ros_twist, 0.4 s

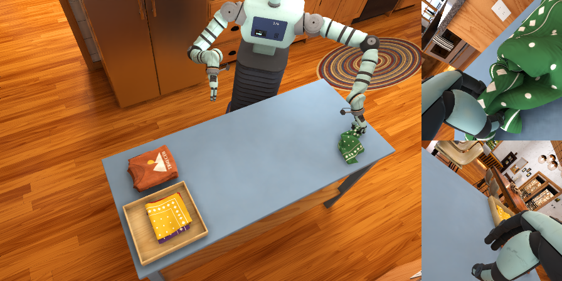R 545 -202 1012, 26 5 -97, 95 17 26, 31, tips 12 17 104, 18 61 105, 3 62 105. L 448 588 867, -6 1 -100, -59 -81 3, 8, tips 14 -33 101, 18 -51 103, 4 -56 104. Base. Camera 1550 0 2098, -56 -11 -82, -24 97 3

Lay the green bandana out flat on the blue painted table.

right_twist: {linear: {x: 0.000, y: 0.000, z: 0.000}, angular: {x: 0.00, y: 0.00, z: 0.00}}
right_gripper: {position: 0.031}
right_thumb: {thumb_x: 0.000, thumb_y: 0.000, thumb_z: 0.000}
right_index: {index_x: 0.000, index_y: 0.000, index_z: 0.000}
right_middle: {middle_x: 0.000, middle_y: 0.000, middle_z: 0.000}
left_twist: {linear: {x: 0.000, y: 0.000, z: 0.000}, angular: {x: 0.00, y: 0.00, z: 0.00}}
left_gripper: {position: 0.000}
left_thumb: {thumb_x: 0.000, thumb_y: -0.009, thumb_z: -0.001}
left_index: {index_x: 0.000, index_y: 0.007, index_z: -0.001}
left_middle: {middle_x: 0.000, middle_y: 0.009, middle_z: 0.000}
cmd_vel: {linear: {x: 0.000, y: 0.000}, angular: {z: 0.000}}
